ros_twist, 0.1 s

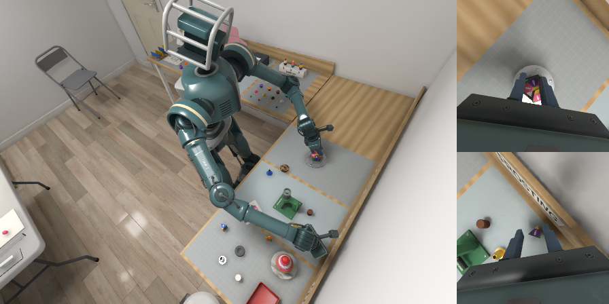R 644 -338 64, 32 34 -89, 74 -67 1, 40. L 536 107 63, 42 13 -90, 29 -96 -1, 28. Base. Camera 556 -643 1024, -38 47 -79, 88 46 -15

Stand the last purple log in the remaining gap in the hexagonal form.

right_twist: {linear: {x: -0.002, y: 0.003, z: -0.035}, angular: {x: 0.00, y: 0.00, z: 0.00}}
right_gripper: {position: 0.034}
left_twist: {linear: {x: 0.000, y: 0.000, z: 0.000}, angular: {x: 0.00, y: 0.00, z: 0.00}}
left_gripper: {position: 0.028}
cmd_vel: {linear: {x: 0.000, y: 0.000}, angular: {z: 0.00}}
